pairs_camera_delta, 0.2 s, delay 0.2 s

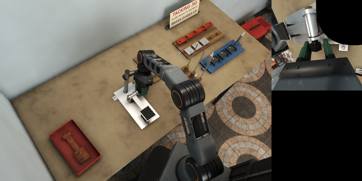R 30 2 1180, -11 86 50, -59 -46 66, 38. Base. Camera 1088, 8 -47 -88

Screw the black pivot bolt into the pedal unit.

position x=-2 y=-4 z=+1 rotation rx=+34.1 ry=-22.0 rz=+15.6 grip=-38 | base forward=+0 left=+0 turn_left=+0.0
